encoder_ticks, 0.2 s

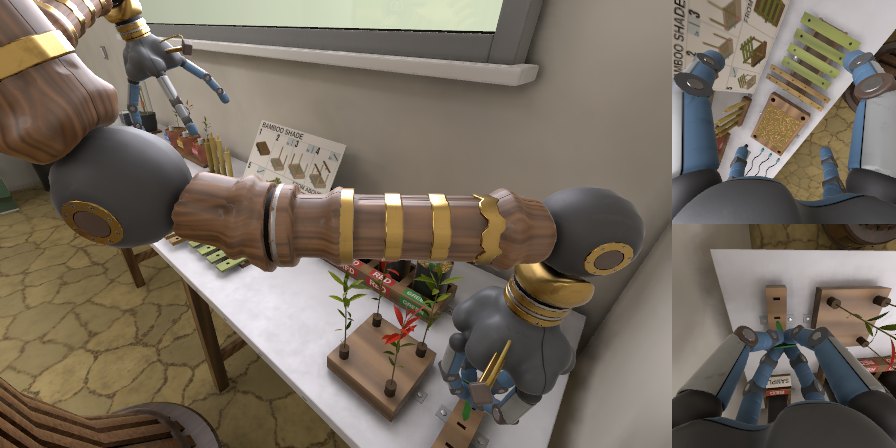R joints 20 17 34 79 -5 -97 -97, 488 -617 131, 1 10 -100, 71 70 8, 4, tips 0 -12 178, 11 -1 178, -1 11 178, -12 0 178. L joints -90 40 109 135 -27 -100 32, 519 203 367, 32 -3 -95, -31 -95 -8, 195, tips 0 110 179, 110 0 179, 0 -110 179, -110 0 179. Torso joints 695. Base. Camera 157 -636 561, 64 56 -53, 67 -74 2
2270,2239,2432,2946,1987,945,948,4,0,-12,178,11,-1,178,-1,11,178,-12,0,178,1029,2506,3288,3584,1741,912,2408,195,0,110,179,110,0,179,0,-110,179,-110,0,179,695,0,0,2048

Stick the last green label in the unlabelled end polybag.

2264,2233,2435,3018,2023,916,946,0,0,-1,171,-4,0,168,0,-5,168,3,-1,169,1028,2506,3288,3584,1741,912,2408,195,0,110,179,110,0,179,0,-110,179,-110,0,179,695,0,0,2048
